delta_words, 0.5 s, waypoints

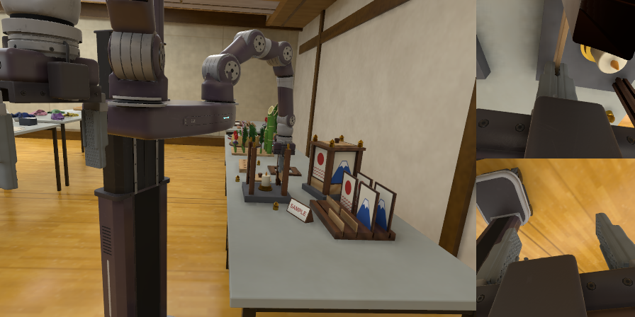R -207 93 329, 0 100 0, -44 0 -90, 94. L 213 324 1270, 0 100 0, -100 0 -4, 4. Base. Camera 443, 1 22 98, 100 -5 0

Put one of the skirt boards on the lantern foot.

R right 0 L down 11 tipaway 0 close 4 B500500500
